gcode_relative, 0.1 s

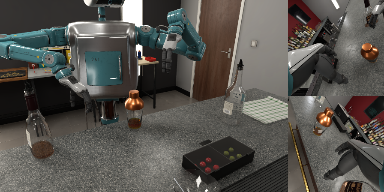R 425 -82 131, 0 0 -100, 59 80 0, 85, tips 15 -3 125, 21 97 126, 4 96 126. L 411 296 291, 0 0 -100, -93 36 0, 85, tips 15 3 124, 21 -97 125, 4 -97 125. Base. Camera 1238 104 496, -92 10 -37, 11 99 0

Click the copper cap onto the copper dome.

M2
